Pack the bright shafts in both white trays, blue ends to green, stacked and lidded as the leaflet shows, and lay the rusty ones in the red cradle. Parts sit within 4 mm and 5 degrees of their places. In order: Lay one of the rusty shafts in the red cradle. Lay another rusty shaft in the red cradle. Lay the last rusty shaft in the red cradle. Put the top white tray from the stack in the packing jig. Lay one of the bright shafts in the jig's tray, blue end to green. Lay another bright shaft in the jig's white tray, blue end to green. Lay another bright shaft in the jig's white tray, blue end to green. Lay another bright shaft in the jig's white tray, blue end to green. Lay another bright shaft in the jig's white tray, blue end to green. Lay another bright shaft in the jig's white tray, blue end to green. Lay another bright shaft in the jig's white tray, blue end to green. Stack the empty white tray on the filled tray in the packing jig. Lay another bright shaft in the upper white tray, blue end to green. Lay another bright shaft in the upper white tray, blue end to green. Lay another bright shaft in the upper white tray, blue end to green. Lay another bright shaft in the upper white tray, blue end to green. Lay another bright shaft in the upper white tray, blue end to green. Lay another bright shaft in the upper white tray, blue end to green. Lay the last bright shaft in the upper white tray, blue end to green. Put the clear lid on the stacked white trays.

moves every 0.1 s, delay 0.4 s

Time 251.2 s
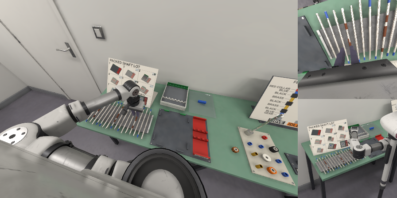C549 R478641337501600500404501528017e417570270 E516549

hold
hold
hold
R499507502
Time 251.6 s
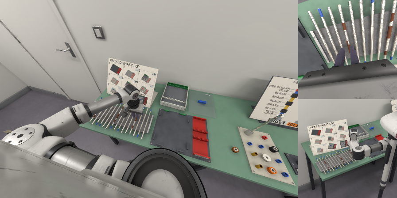C549 R478645337501600500404501528017e417572271 E516549

R498514503
R498519502
R499518500
R500514500
R500509500
R500504500
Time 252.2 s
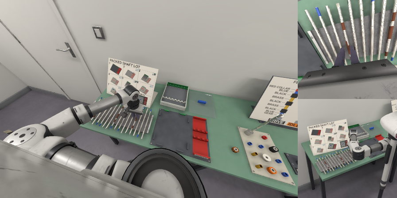C549 R477648338501600500404501528017e417574271 E516549

hold
R500500500
R500500500500500500483
hold
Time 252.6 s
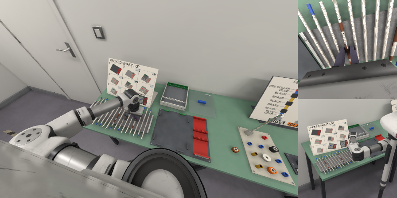C549 R477654338501600500404501528017e417576272 E516549

hold
hold
hold
hold
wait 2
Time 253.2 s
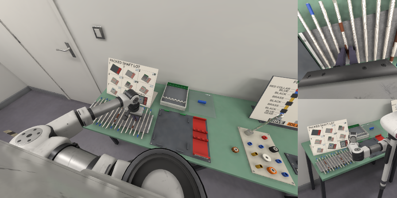C549 R477654338501600500404501528009e417576272 E516549

R501490500
R505479499
R519474494
R534476490e505492515
R545481488e509495525
R550486487e514497533
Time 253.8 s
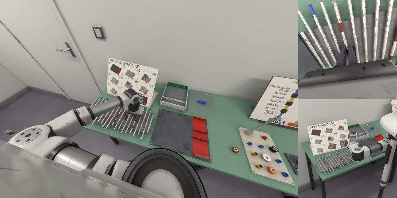C549 R478650338501600500404501528009e417574272 E516549

R552489486e517497537
R552492486
R553493486
R553495486
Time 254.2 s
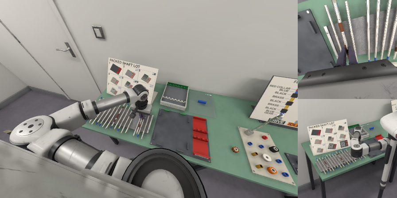C549 R494641333501600500404500528009e421571281 E516549

R553496486
R553497486
R553498486e541503543
R552499486e546505541
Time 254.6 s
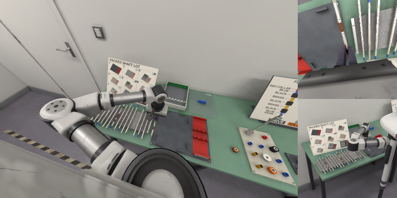C549 R516638327501600500404500528009e431570298 E516549

R552500486e549505538
R553500486e553503535
R553501486e556504531
R553502486e557503526
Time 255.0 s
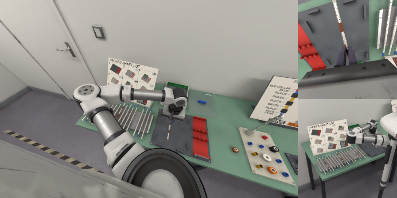C549 R538638321501600500404501528009e448571316 E516549

R553504486e559504522
R552505486501500500500e559505518
R550506487e556507514
R546511487e550509509
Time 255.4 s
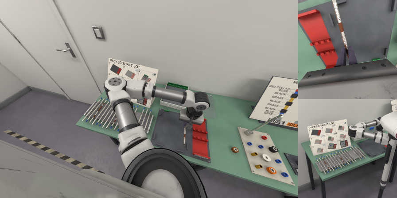C549 R560638315500600500404501528009e471572329 E516549

R535513491
R523514494500501499500
R511508498
hold
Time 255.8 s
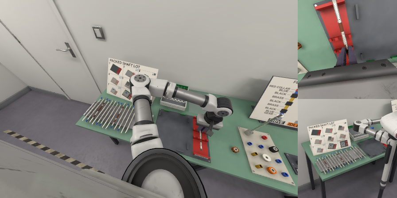C549 R581642309500600500404500528009e494576335 E516549

hold
hold
R500506498
R501512497500499500500
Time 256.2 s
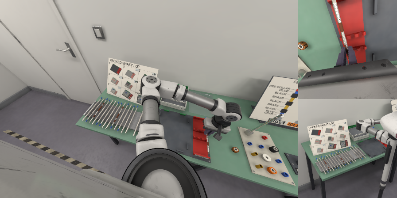C549 R587645308501600500404501529009e501577336 E516549

R501516497
R501515500
R500512500
R500509500500500500510
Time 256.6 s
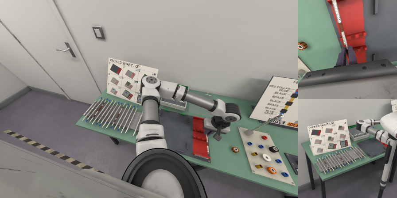C549 R587648307501600500404501528009e501578336 E516549

R500505500500500500505
hold
hold
hold
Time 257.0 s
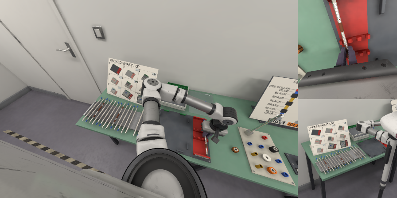C549 R587653307501600500404501528009e502581335 E516549

hold
hold
hold
R499489500500500500503
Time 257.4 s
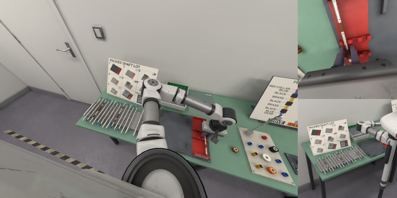C549 R587654307501600500404501528014e502581336 E516549

R495478501500499500500
R480474506500494500500
R463478510500487500500
R452483513500480500500e446492492
R448487514500475500500
